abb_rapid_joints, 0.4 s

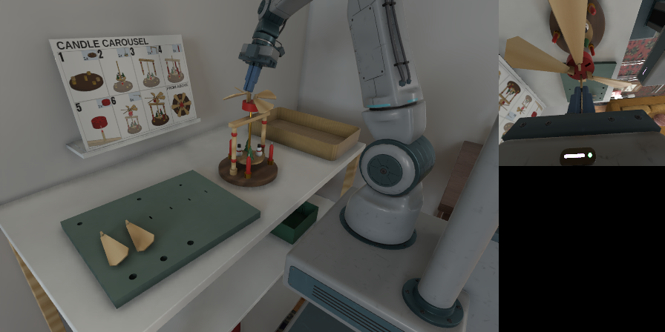R joints 7 19 -19 93 30 82 57, 519 -90 299, 0 44 -90, -100 1 1, 3. Torso joints 450. Base. Camera -23 599 504, 53 -70 -48, -78 -62 4
MoveAbsJ [7.3,19.4,-19.2,93.0,29.8,82.5,57.1], vmax, fine, tool0;
g_MoveTo 2.8;
Set_torso [450.3];
Set_base [0.0,0.0,0.0];

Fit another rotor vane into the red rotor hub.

MoveAbsJ [6.8,19.6,-19.2,94.1,29.5,80.8,57.0], vmax, fine, tool0;
g_MoveTo 0.0;
